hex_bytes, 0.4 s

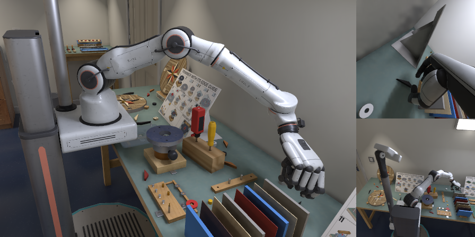R 405 550 663, -16 97 -16, 45 -8 -89, 15, tips 24 41 155, 24 93 157, 9 61 105, -14 57 94, -30 55 85. Base. Camera 1434, 2 41 91, 100 -4 0

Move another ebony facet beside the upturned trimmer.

860819982800800800E38800800800800800800800800800800800800800800800800800800
